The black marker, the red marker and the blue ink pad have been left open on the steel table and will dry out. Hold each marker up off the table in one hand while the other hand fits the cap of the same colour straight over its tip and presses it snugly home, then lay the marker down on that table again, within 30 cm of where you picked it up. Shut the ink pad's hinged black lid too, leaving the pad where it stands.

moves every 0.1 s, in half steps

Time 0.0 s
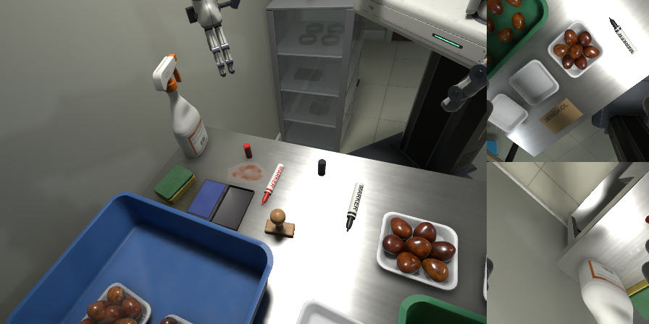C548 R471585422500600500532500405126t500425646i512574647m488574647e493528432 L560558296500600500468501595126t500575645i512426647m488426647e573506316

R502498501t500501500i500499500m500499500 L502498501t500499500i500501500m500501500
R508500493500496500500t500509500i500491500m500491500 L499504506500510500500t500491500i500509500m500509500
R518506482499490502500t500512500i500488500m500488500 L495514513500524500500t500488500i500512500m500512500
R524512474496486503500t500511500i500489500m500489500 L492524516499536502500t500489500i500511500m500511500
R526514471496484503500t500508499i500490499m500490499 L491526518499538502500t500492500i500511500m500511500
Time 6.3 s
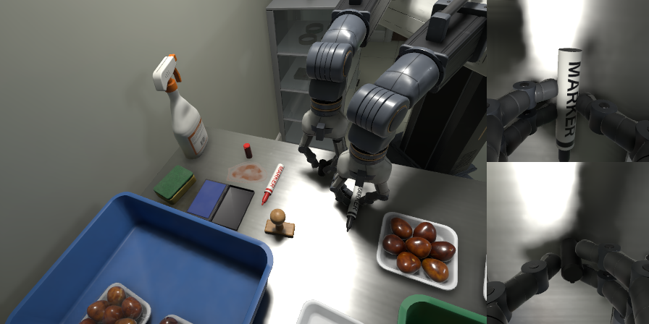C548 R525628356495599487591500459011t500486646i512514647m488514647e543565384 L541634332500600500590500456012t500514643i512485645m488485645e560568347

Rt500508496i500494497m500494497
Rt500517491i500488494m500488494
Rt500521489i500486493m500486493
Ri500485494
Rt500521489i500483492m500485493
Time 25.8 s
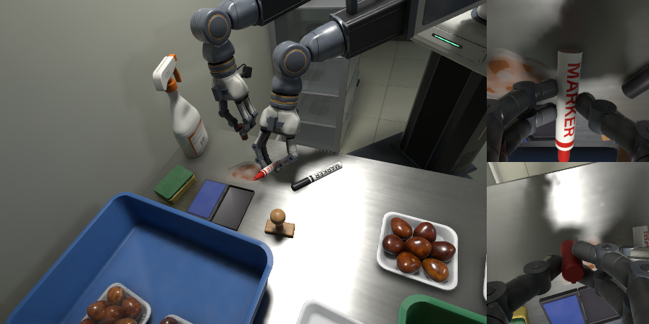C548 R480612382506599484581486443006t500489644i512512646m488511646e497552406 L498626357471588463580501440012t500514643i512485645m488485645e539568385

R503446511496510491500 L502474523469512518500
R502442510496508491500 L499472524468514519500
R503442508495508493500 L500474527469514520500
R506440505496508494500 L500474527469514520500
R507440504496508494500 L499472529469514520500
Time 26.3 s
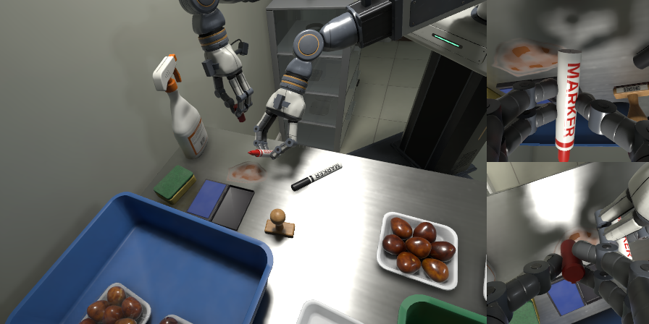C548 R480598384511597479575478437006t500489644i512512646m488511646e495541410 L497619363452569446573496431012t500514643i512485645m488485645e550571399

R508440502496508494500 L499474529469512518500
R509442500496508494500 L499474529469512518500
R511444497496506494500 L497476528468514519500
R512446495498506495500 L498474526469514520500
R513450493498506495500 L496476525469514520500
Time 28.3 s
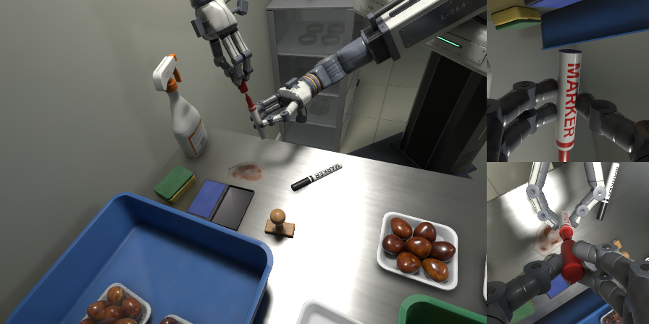C548 R485578381520594473564466430006t500489644i512512646m488511646e494525411 L494607375421505439557472423012t500514643i512485645m488485645e564591412

R505510498
R504508500
R503506499
hold
hold
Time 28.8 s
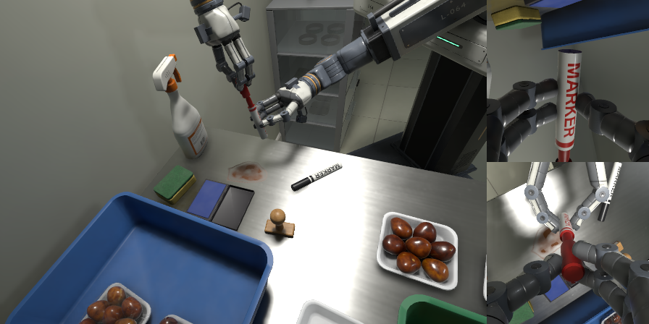C548 R485581381520594473564466430006t500489644i512512646m488511646e494527411 L494607375421505439557472423012t500514643i512485645m488485645e564591412

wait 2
R504498502
R504500502
R504502502
R504504500
R504504500
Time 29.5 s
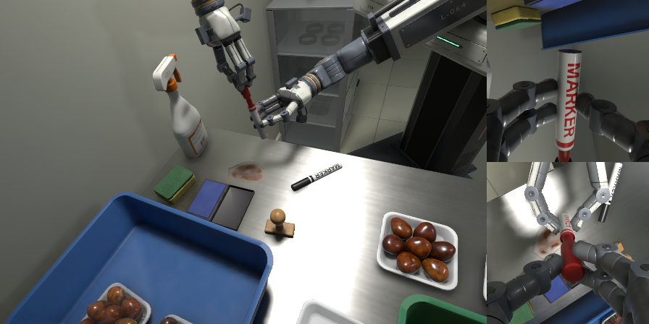C548 R486582381520594473564466431006t500489644i512512646m488511646e495528411 L494607375421505439557472423012t500514643i512485645m488485645e564591412

R503506499
R503506499
R503506499
hold
hold
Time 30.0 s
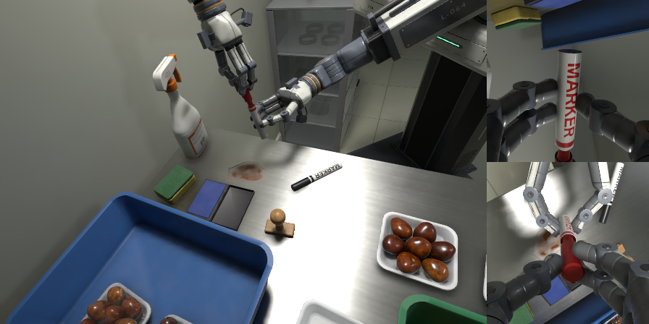C548 R486584381520594473564466431006t500489644i512512646m488511646e495530411 L494607375421505439557472423012t500514643i512485645m488485645e564591412

hold
R503500499
R504504500
R504508500
R504508500
R504508497
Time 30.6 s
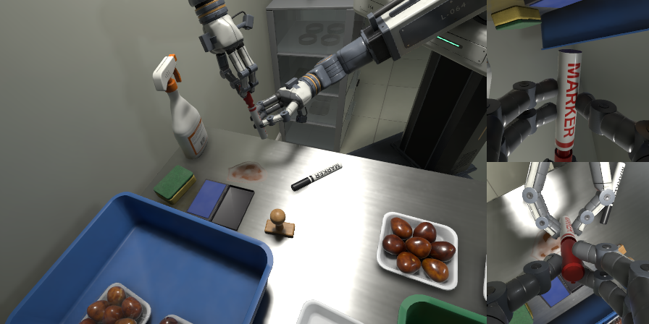C548 R486585380520594473564466430006t500489644i512512646m488511646e495531411 L494607375421505439557472423012t500514643i512485645m488485645e564591412

R504508497
R504508500
R504508500
R505508498
R504510497t500520490i500481491
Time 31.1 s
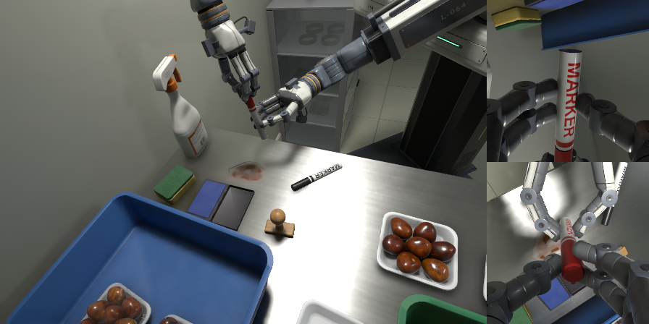C548 R487588380520594473564466431005t500489644i512512646m488511646e496533410 L494607375421505439557472423012t500514643i512485645m488485645e564591412

R505512498
R505514498
R506516496
R506518496
R502496501 L502496501500500500500
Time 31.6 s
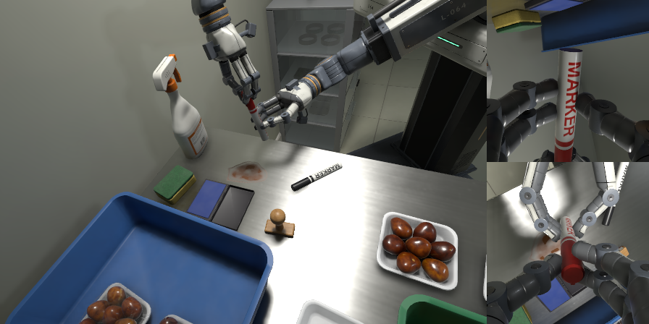C548 R487589380520594472564466431005t500488644i512511645m488510645e496535410 L494608375421506439557472423012t500514643i512485645m488485645e564592412

hold
hold
L502498501
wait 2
Rt500518491i500484493m500486494
Rt500508497i500493498m500494498
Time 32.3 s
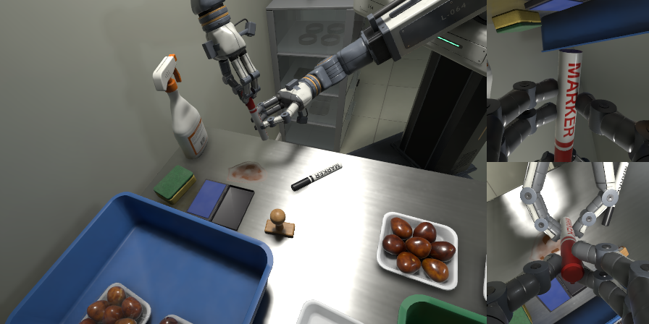C548 R487589380520594473564466430005t500488645i512512645m488510646e496534410 L494608375421506439557472423012t500514643i512485645m488485645e564592412

Rt500499500i500501500m500501500
Rt500498500i500502500m500502500
Rt500497500i500503500m500503500
Rt500496500i500503500m500503500
Rt500494500i500506500m500507500
Ri500507500m500508500
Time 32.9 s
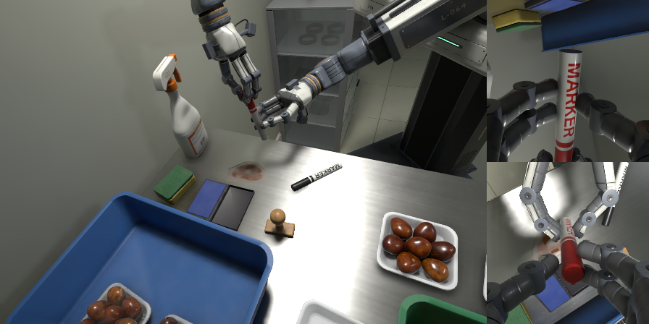C548 R487589380520594473564466430016t500483645i512517646m488515646e496534410 L494608375421506439557472423012t500514643i512485645m488485645e564592412

Ri500505500m500506500
Ri500501501m500502501
Rt500496501i500503501m500503501
R502492501t500494500i500504500m500504500
R501484503i500504500m500504500
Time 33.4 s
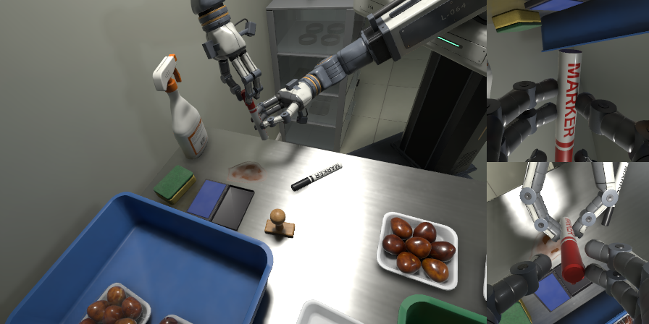C548 R487588380520594473564466431030t500476645i512523647m488523647e496534410 L494608375421506439557472423012t500514643i512485645m488485645e564592412

R496468507t500497500
R490452511t500502500i500497500m500498500 L503498499
R493458510495506506500t500509500i500495500m500495500 L508502484509492496500
R497482505486514513500t500504500 L516506463521484490500
R503510504480520517500t500504500i500495500m500495500 L517504446529480488500
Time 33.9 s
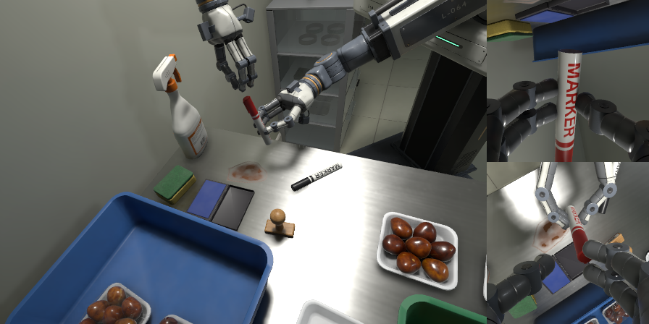C548 R485581381513593466561466429023t500480645i512520647m488520647e498528414 L496609370426515435561477425012t500514643i512485645m488485645e564589410

R502526501479522519500t500504500i500495500m500495500 L511502438530478486500
R502538496479524519500t500501500i500499500m500499500 L506500436530478486500
R505546491479524519500t500508497i500494498m500494498 L506500436530480486500
R509552487479524519500t500502500i500498500m500498500 L509500435531482484500
R511556483479526519500t500509497i500492498m500493498 L512500437531482484500
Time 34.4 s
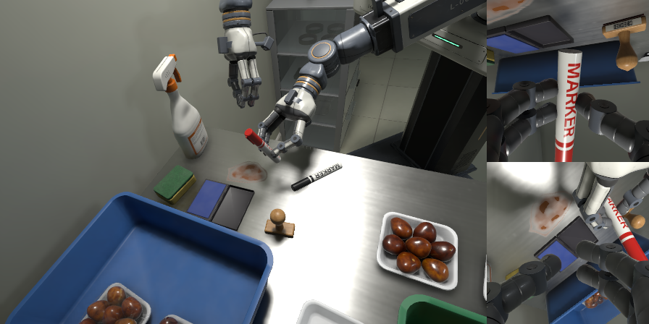C548 R485593379489586449551461423012t500486644i512515646m488515646e512541423 L498610353442542430572487432012t500514643i512485645m488485645e558578400

R512556481480528517500t500498502i500501501m500501501 L519502440531484484500
R514554478482528518500t500502499i500498499m500498499 L525506443533484483500
R517550471482528518500t500496502i500503501m500502501 L532510447533484483500
R519548467483528516500 L537512449533486483500
R520544465484528514500i500502501 L546516454531486482500
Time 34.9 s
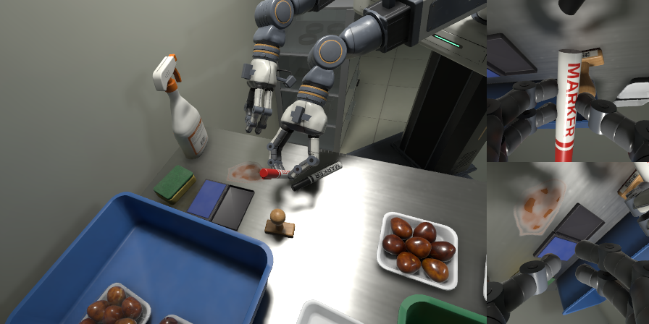C548 R488607371464574443537455419012t500485645i512515646m488514646e529558422 L506614339459568440580495440012t500514643i512485645m488485645e555568385

R521540464484528514500 L551518458533488483500
R522534462484528514500 L554522465533488483500
R523530460484528514500 L554522469533488483500
R525526461484528514500 L557524473534488482500
R525522459483530511500 L557524477534490482500
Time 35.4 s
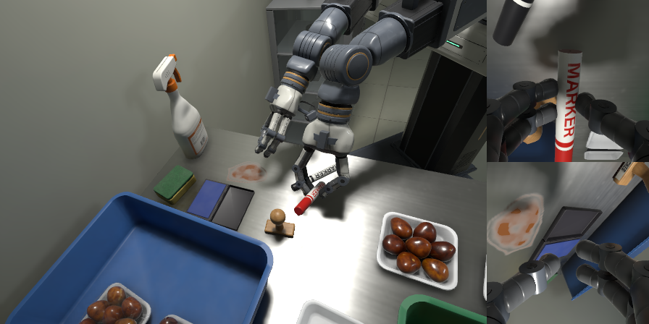C548 R493615361442560445523447418013t500485645i512515646m488514646e544572414 L521621330476588460585499448012t500514643i512485645m488485645e557564369

R525520459483530511500 L555526481533490483500
R523520460484530510500 L551526484533490483500
R521518464484530510500 L546526485533490483500
R518518464486530511500 L539524489534492482500
R516520468485530512500 L529524492534492482500
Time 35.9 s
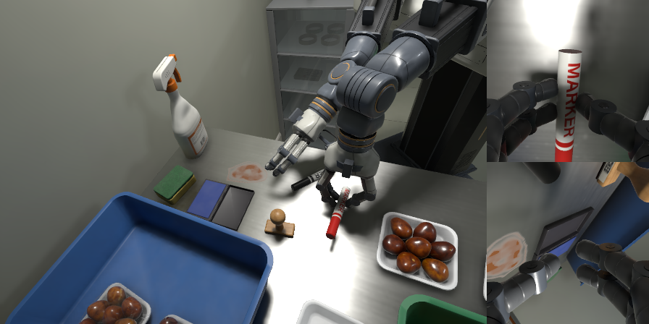C548 R498621351424547455507438422013t500485645i512515646m488514646e556583400 L533629327493599487589501455012t500514643i512485645m488485645e558564352

R515520472484530510500 L518520496533492483500
R509512482487520507500 L510518498522494489500
R504502493 L504518500510498494500
R502498501499502502500 L502514501
Lt500484493i500513495m500513495
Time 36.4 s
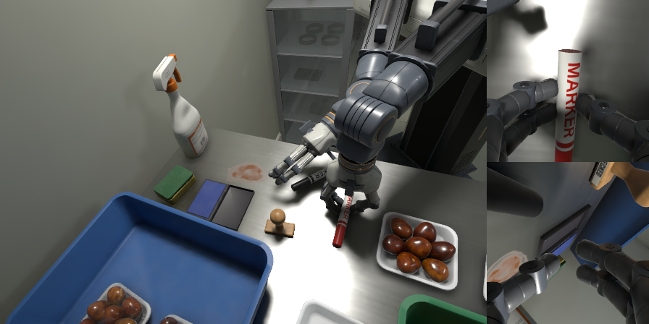C548 R500623348417541462501433426013t500485645i512515646m488514646e561590392 L535634327500600501591500458012t500514643i512485645m488485645e554568343

L502500501t500493497i500506498m500506498
R501496503 Lt500501500i500499500m500499500
Lt500502500i500498500m500498500
Lt500502500i500498500m500498500
hold
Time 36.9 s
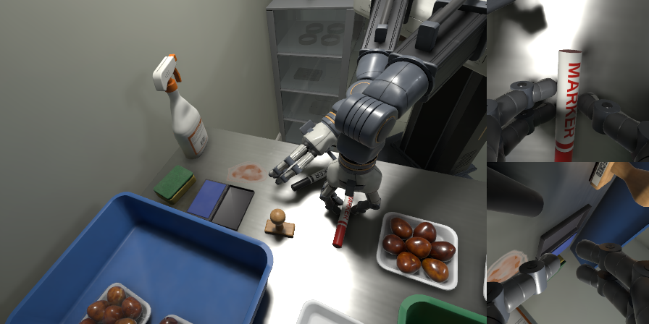C548 R500623348417541462501433426013t500485645i512515646m488514646e562590392 L535634327500600500591500458017t500517643i512483646m488483645e554568343

L499498502
hold
hold
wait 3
R499498502
hold
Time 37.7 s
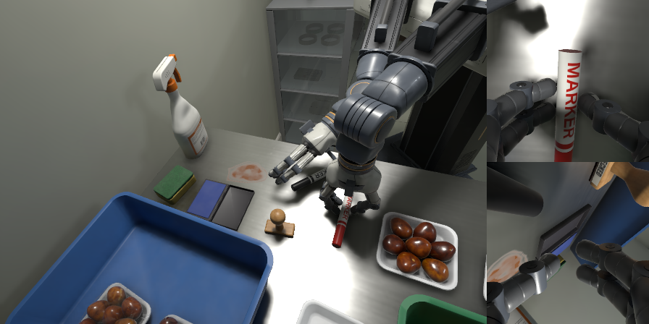C548 R500623348417541462501433426013t500485645i512515646m488514646e561590392 L534634327500600500591500458017t500517643i512482646m488482645e554568343

hold
hold
L502492501t500507500i500493500m500493500
L502484501t500517502i500483501m500484501
L501468503t500526502i500475501m500476501
L501456503500498500500t500530502i500471501m500472501
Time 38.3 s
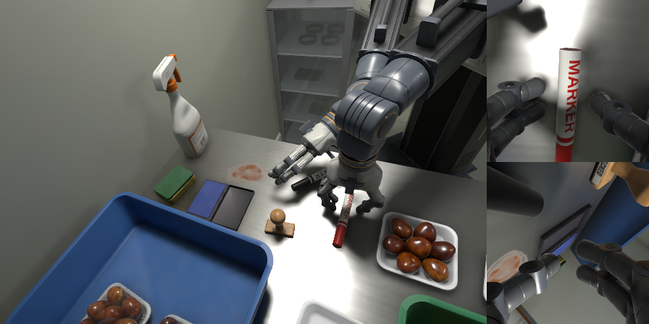C548 R499623348417541462501433426013t500485645i512515646m488514646e561590392 L535631327500600500591500458045t500531645i512469647m488469646e554566343

L497458501504486502500t500527500i500471500m500470500
L494470499508474506500t500529500i500476500m500472500
R502498501 L487472498510466507500t500519500i500479499m500482500
R503498499 L480468499510466507500m500488499
R504498500501502498500 L471462499511466505500t500506499
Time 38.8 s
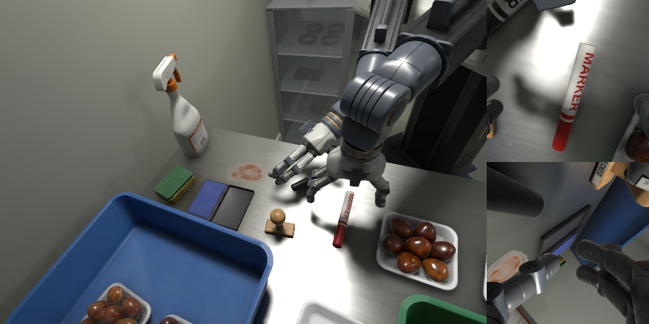C548 R500623348417541462501433426013t500485645i512515646m488514646e561590392 L532622327495600506597507478118t500568646i512433647m488434647e554559340

R504496500 L465458498511466505500t500504500
R504496500 L458456499510466507500t500503499m500498500
R504496500 L454456499510466507500
L448458500511466505500t500499500
R504498500 L443460502511466505500
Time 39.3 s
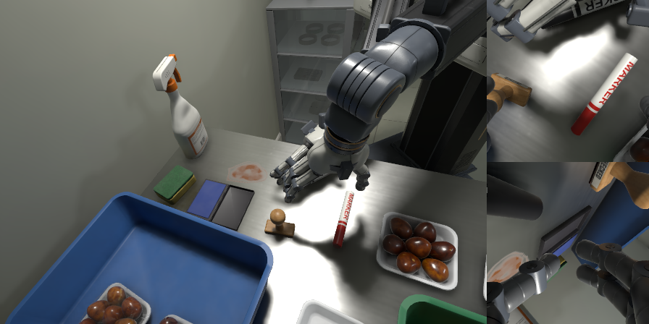C548 R500623347417542463500433426013t500485645i512515646m488514646e562589391 L520612326487598512599512510124t500571645i512430646m488430647e548552335

L440462503511466505500
R504498500500502500500 L436466506511466505500
R503496499 L434472506511466505500
R503496499 L433478508511466505500
R501498498 L432488510511466505500
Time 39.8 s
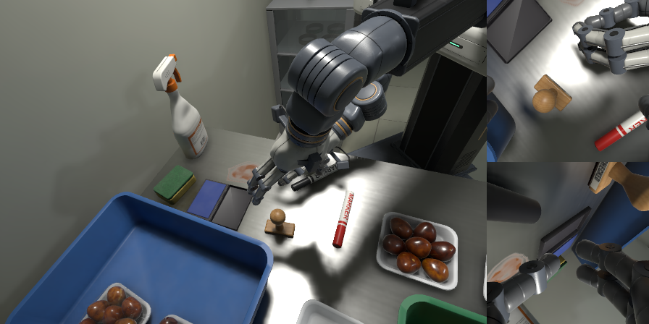C548 R501623347417542463499433425013t500485645i512515646m488514646e563589390 L503605327478596516590514541123t500571646i512430646m488430647e537547333

R501498498499502502500 L432496515511466505500
R500498496 L434506515511466505500
R500498496 L437514517511466505500
R506496488m500505501 L435524525511466505500
R501496494501502503500 L445534524512464504500
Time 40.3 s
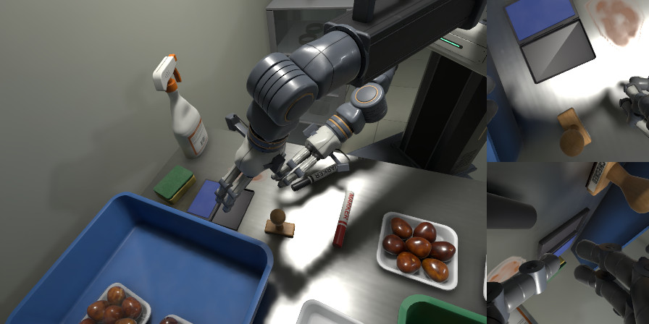C548 R501623345416541464499433426012t500484645i512515646m488513646e563590389 L486607330470594517574512566124t500571646i512430646m488430647e525550335

R499498493499504502500 L453536521512464504500
R499500493 L462540517512464504500
R497498492499504502500m500500501 L472536515512466504500
R499498493m500499500 L483530511512470504500
R501498494m500499500 L495516506506482501500
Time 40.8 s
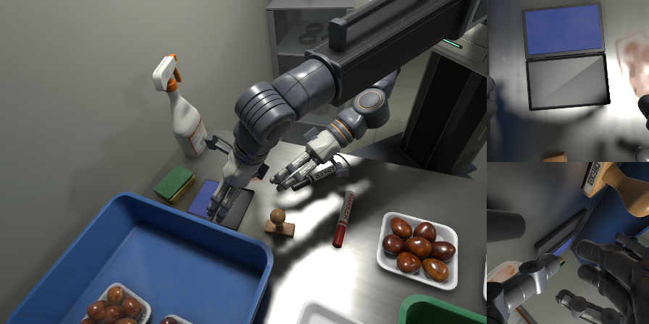C548 R500624343415540466498432426013t500484645i512515646m488515647e563591385 L476617334462591517550505586123t500571646i512430646m488430647e521560338

hold
L502496501500498500500
hold
hold
L500518500
